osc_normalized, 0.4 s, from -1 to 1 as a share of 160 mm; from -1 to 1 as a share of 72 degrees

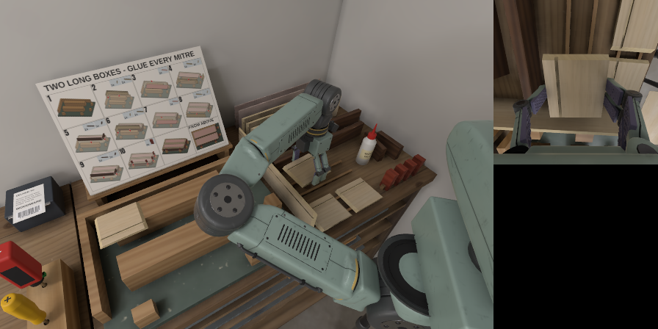R 415 -353 90, 0 0 -100, -74 67 0, 91. Base. Camera 445 244 693, 18 -68 -71, -97 -24 -1

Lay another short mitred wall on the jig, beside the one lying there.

[0.329, 0.209, 0.247, -0.001, -0.003, 0.372, -0.34, 0.000, 0.000, 0.000]
